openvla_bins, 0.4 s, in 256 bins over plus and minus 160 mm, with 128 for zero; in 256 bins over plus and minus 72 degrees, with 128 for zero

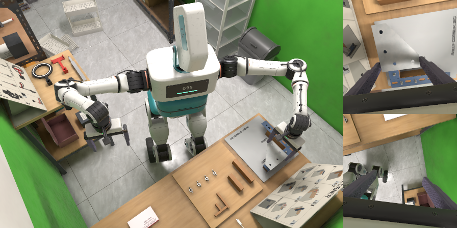R -253 132 1118, -1 54 84, -98 18 -12, 128. L 531 176 1318, -1 54 84, -58 -69 44, 108. Base. Camera 1312, 1 -54 -84

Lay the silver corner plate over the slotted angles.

128 128 128 128 128 128 255 174 100 156 128 128 128 194 128 128 128
